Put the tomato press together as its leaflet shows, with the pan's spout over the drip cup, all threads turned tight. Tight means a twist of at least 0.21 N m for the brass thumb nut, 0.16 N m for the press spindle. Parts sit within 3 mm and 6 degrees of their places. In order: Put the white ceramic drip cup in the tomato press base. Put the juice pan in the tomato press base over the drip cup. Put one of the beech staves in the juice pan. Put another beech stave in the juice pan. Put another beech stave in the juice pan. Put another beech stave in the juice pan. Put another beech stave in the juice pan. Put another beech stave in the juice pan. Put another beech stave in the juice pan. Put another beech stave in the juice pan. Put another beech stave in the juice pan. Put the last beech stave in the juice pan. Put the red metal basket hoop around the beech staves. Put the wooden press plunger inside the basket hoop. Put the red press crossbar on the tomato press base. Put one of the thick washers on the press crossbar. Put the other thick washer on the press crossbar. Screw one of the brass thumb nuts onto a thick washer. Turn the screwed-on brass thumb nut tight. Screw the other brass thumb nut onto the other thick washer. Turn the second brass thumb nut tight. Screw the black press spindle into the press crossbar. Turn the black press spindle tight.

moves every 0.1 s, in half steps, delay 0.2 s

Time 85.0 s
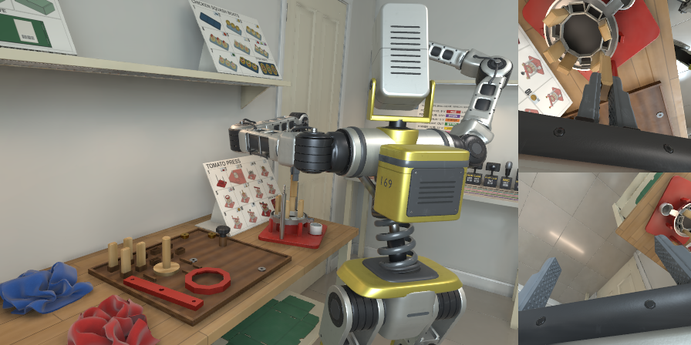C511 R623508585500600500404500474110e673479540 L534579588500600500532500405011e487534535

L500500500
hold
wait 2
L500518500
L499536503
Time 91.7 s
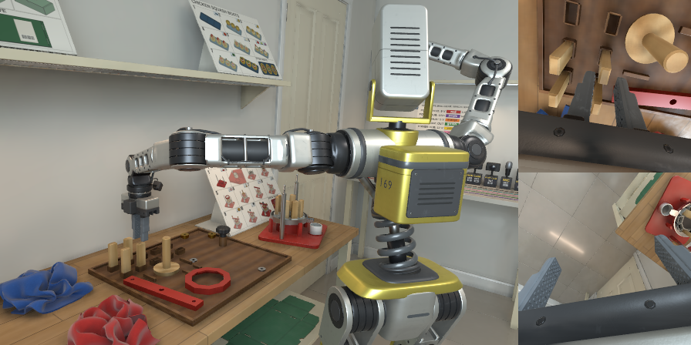C511 R623508585500600500404500474110e672479540 L415611506500600500583500444024e460534454

L500522500
L500512500
L500506500
hold
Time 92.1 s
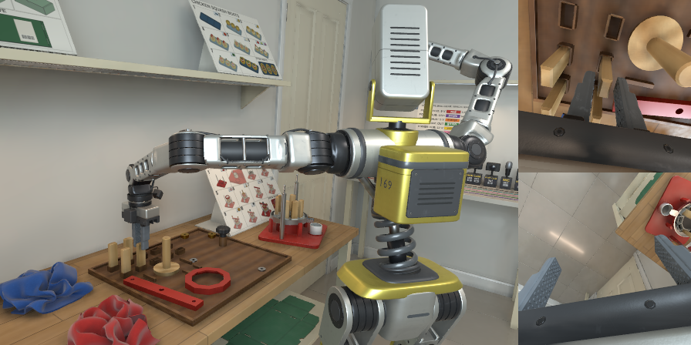C511 R623508585500600500403500474110e672479540 L415616506500600500583500444024e460535455

hold
L500500500500500500476
hold
hold
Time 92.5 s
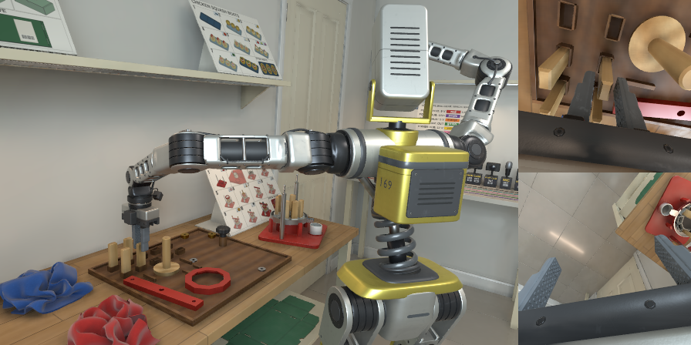C511 R623508585500600500403500474110e672479540 L415616506500600500583500444011e460535455

hold
hold
hold
L500478500
L503456501
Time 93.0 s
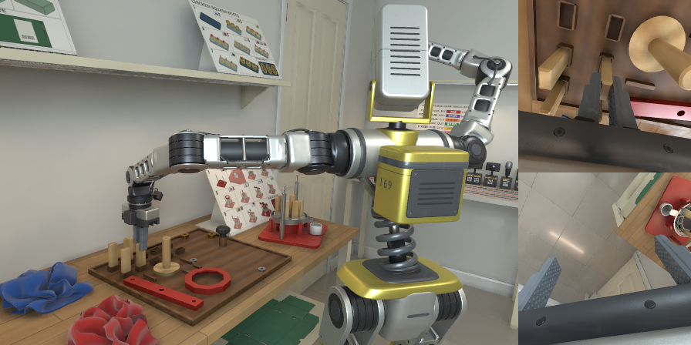C511 R623508585500600500403500474110e672479540 L415616506500600500583500444011e460535455

L508436505
L518426515
L538432533
L560446553
